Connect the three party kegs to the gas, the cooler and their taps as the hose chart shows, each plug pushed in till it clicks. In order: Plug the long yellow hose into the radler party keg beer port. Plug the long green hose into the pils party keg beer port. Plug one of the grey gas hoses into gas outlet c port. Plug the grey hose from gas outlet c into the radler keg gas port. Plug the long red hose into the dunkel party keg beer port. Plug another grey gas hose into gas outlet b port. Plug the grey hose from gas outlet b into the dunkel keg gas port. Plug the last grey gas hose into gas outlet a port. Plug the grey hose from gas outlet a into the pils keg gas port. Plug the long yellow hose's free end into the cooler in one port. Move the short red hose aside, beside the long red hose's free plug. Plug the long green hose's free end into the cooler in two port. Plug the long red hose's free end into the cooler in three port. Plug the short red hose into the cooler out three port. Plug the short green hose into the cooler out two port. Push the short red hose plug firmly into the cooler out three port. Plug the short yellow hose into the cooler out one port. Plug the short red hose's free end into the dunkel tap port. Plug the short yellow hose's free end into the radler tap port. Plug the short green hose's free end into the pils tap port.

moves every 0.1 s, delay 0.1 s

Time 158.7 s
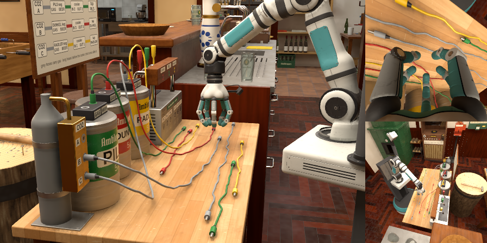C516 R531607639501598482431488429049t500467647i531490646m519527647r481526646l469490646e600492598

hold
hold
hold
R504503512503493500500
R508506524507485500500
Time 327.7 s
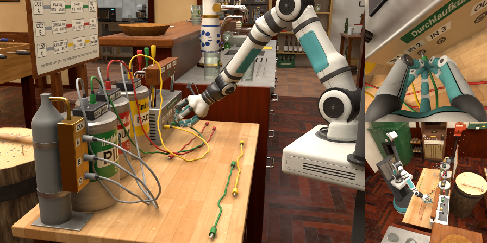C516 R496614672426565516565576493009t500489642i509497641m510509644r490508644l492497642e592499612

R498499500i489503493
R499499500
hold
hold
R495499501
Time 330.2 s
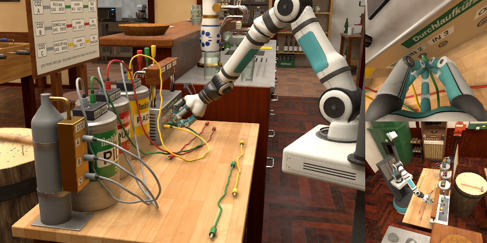C516 R494614672427566516566575493008t500492642i508499642m509510645r490510645l491498642e591500612

R494498501500499498500
R490497502499500496500
R486496503499500496500
R484497504
R482498504500500502500t500513491
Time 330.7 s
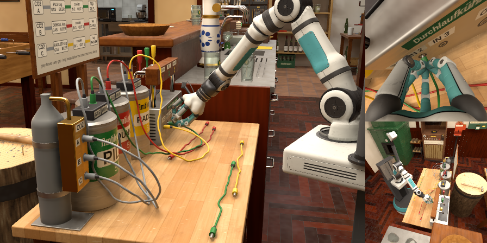C516 R494614672432571515571570492008t500492642i508499642m509511645r490510645l491499642e591500612

R483500503501500507500
R484502503502499510500l523504483
R484504503503499512500
R485504504503500510500
R488502503501500504500
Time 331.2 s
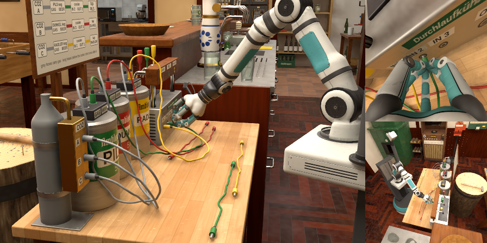C516 R494614672426565516565576493009t500493642i508500641m509511645r490511645l491499642e590501613

R492501502500500500500
R495500501500500499500
R497500501500500499500
R497500501
hold
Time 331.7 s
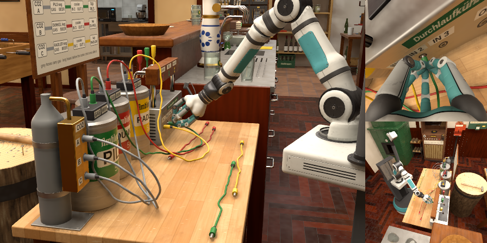C516 R494614672427566517566575493008t500492642i508499642m509510645r490510645l491499642e591500612

hold
hold
R497500501500499501500
R496500502500497501500
R492500504500496501500l523506482
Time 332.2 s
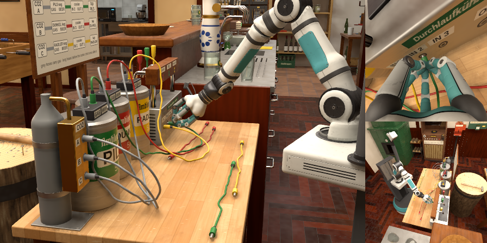C516 R494614672427566516566575493008t500492642i508499642m509510645r490510645l491498642e591500612

R488500505500496501500
R485500506
R482500506r520478479
R481500505501502502500
R481500503501505502500
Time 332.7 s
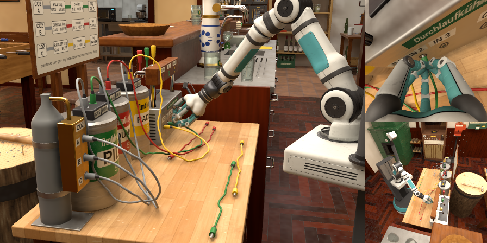C516 R494614673427567512567574496008t500492642i507500641m509511645r489510645l491499643e590501614

R480500502501507502500
R481500502501506503500
R486500502
R492500502501498503500l523504483
R496500502500496503500
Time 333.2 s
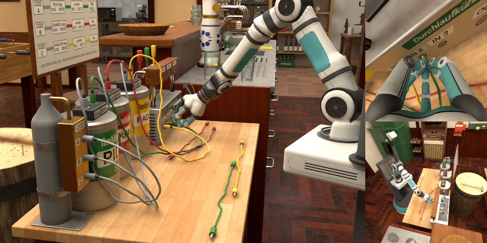C516 R493614672429567519567574490008t500493642i508500642m510511645r490511645l492500642e590500611

R498500501500496503500
R498500501
Ri479505484
Rl523506482
hold
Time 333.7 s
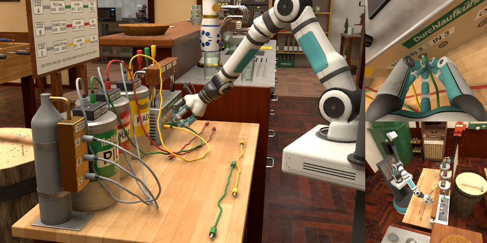C516 R494614672427566516566575493008t500492642i508499642m509510645r490510645l492499643e591500612

hold
R497500500500501502500
R496501500501502502500
R492501501501502503500t500514490
R488502501501503504500
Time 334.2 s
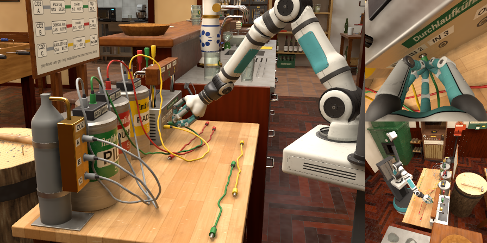C516 R494614672426565518565576493008t500492642i508499642m509510645r490510645l492499643e591500612

R483502503
R479501504
R478500505500497500500t500513491l522505483
R479499507499495499500i480505485m482477479r519477480
R479499507499494498500i479504484m481477479r519477479
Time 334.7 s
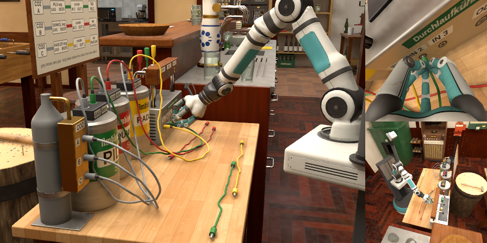C516 R494614672427565519565575492008t500493642i508500642m510511645r490511645l492500643e590501612

R480498507500494498500t500513491i479504484m481476478r520476478l523504482
R486499505500498501500
R492501503501501505500
R496501501502502506500
R498501500501502505500
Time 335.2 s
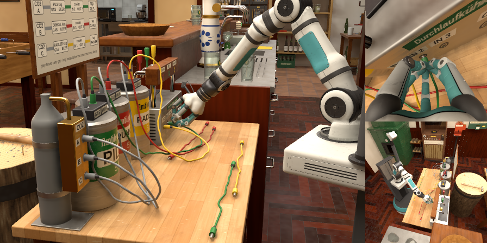C516 R493614672429569514569572494008t500493642i508500641m509512645r489511645l491500643e590501613

R498501500
Rm481476478l523505482
hold
Rt500514490
hold
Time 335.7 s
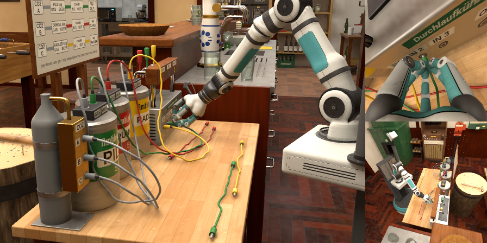C516 R494614672427566516566575493008t500492643i508499642m509510645r490510645l492499643e591500612

hold
R496500501
R494500502
R493500502
R491500502r520477478
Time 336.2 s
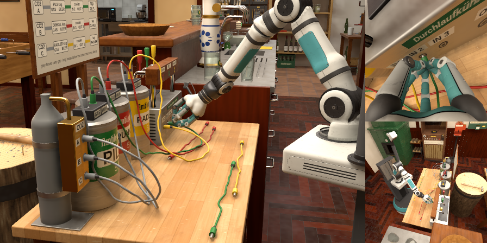C516 R494614672427566516566575493007t500492643i508499642m509510645r490510645l492499643e591500612

hold
hold
hold
R496500502t500513491m482477479r519478479
R500499501501500502500t500505495i489502492m488485487r513486487l513502490
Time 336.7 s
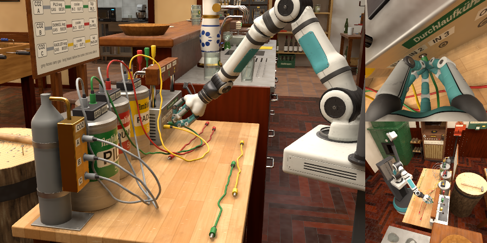C516 R494614672427567516567574493008t500492643i508499642m509510645r490510645l492499643e591500612

R501499501t500491501i506496501m499501497r502501497l495497500
Rt500482503i517493504m506511501r495511501l484493503
R501499500t500484504i518493505m507513502r494514502l483494504
Rt500489503i513496504m507514503r494514503l487496504
Rm503506501r497508502
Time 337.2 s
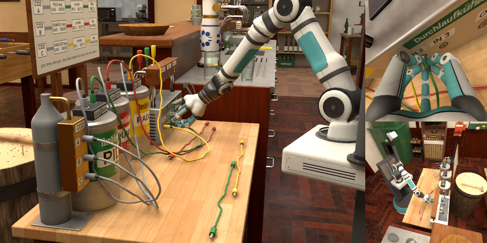C516 R493614672426566516566575494028t500477645i520493645m513517645r486517645l480493645e591500612

Rm501501501r499501501
Rm499498500
hold
Rt500499500i501500501m500500499l499500500
R501500500498502502500i501500500m501500500
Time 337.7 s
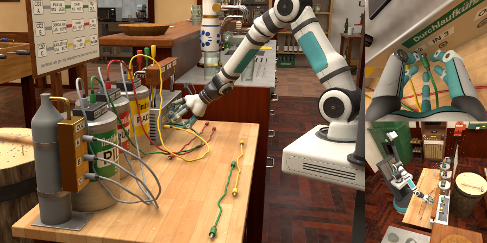C516 R494614672426566516566575494039t500473647i525492646m516522647r484523647l475492647e591500612

R501502500497503503500m501501500l499500500
R501503500497503504500
R501502499497503504500
R501501499498502502500
hold
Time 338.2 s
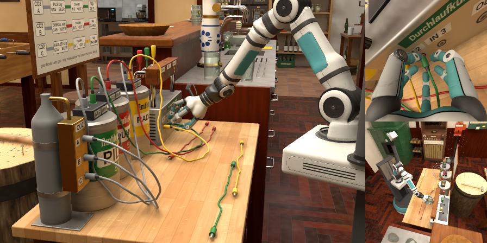C516 R494615672424562517561578487040t500472647i526492646m517523647r484522647l474492647e591501613

R500499500
Rt500502500i499500500m499499500r502498499l502501500
Rt500505500i496501500m497496500r504495499l505502500
Rt500505500
Rt500505500i496501500m497496500r503496500l505502500
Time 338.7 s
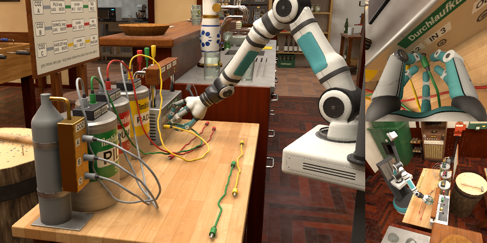C516 R494615672424562517561578486036t500474647i525492646m516522647r485521647l475492647e591501613

Rt500505500i495501500m497496500r503496500l506502500
Rt500505500i495501500m497496500r503496500l506502500
Rt500505500i495502500m497496500r503496500l506502500
Rt500505500i495502500m497496500r503496500l506502500
Rt500505500i495502500m497496500r503496500l506502500
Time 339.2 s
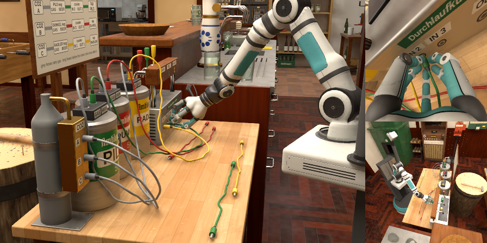C516 R494615672424562517561578486021t500482647i518494647m512516647r490514647l483495647e591501613

Rt500505500i495502500m497495500r503496500l506502499
Rt500500499i495502500m496495500r500500499l502500499
Ri495502500m499499499r500500499
Rt500506497i495502497m496494496r504494496l508502496
Rt500512495i488504492m491488491r509487492l516505491
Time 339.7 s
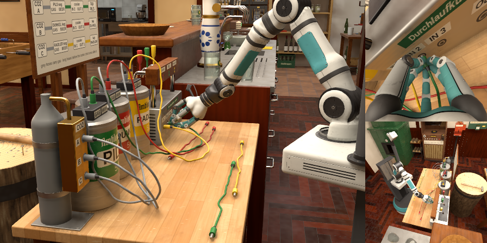C516 R494615672424562517561578486015t500484647i513496648m509512648r490513647l486496648e591501613

Rt500513494i485505489m489486489r511485490l519506489
Rm489486490
Ri486504491m490486490
hold
Rt500511494i486505491r511486490
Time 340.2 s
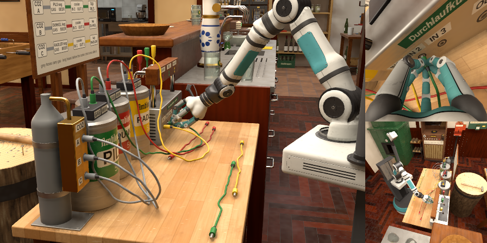C516 R494615672423562517561578487011t500488646i512496646m509512647r491511646l488496647e591501613

hold
Ri485505490m489485489r511485489l518506488
Rt500513493i483506489m488484488r512483488l520506487
R500500500t500515492i481506487m486482486r513482487l522507485
Rt500515491i480506486r514481486l523507484
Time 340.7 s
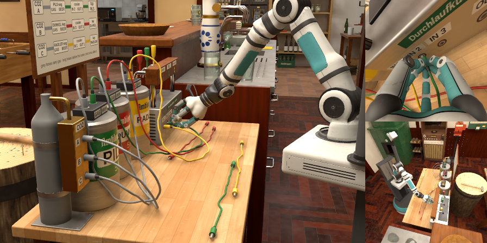C516 R494615672423562517561578487011t500488646i512496646m509511647r492511646l488497647e591501613

Rl523507485
hold
hold
R498500501500500500500t500520487i473509479m481475478r518475478l530509477
R496500501500500501500t500522485i472509477m480474476r519473476l532510474
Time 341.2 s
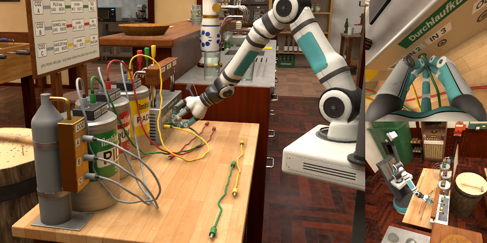C516 R494615672423562517561578487011t500488646i512496646m509512647r492511647l489497647e591501613

R493500502500500502500i471509477m480474475r519473475
R490501503501500502500
R488500503
R486500504
R486499504499500499500
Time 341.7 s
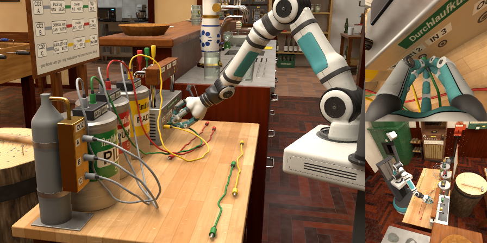C516 R493615672422560517559580487010t500489645i511497646m509512647r492512647l489498647e590502614

R486499504499500497500
R487498504499500496500
R491499503500500496500
R494500502500500500500
R498501501501500503500
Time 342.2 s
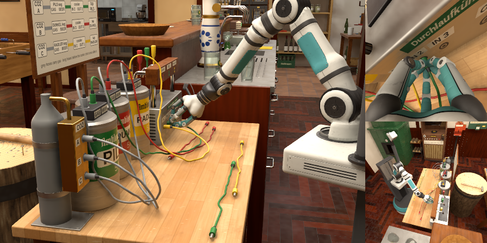C516 R492614673426565516564576486011t500491645i511498645m509513647r492513647l489499647e590501613

R502501500501500503500
R505501500501500502500
hold
R504500500500501501500
hold
